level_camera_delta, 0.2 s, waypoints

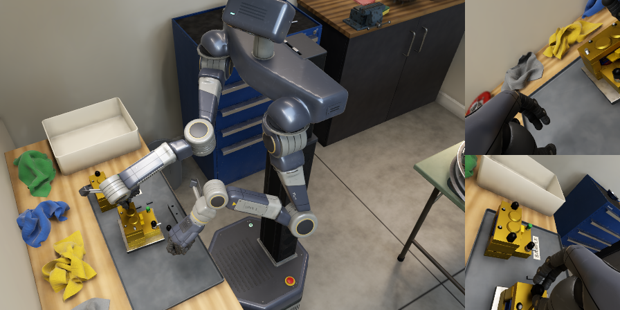R -368 1152 920, -1 100 1, -4 -1 100, 12, tips 12 32 124, 24 60 125, 5 59 125, -10 42 56, -22 42 51. L -155 1149 743, 0 100 0, 88 0 48, 28, tips 15 -25 124, 23 -68 126, 6 -68 126, -10 -40 66, -22 -39 60. Base. Camera 1272, 0 71 71, 100 0 0

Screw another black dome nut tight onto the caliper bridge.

R500497501500473499506t501496500i500504500m500503499r500500500l500500500 L500500500500500500501t500500500i500500500m500500500r500500500l500500500
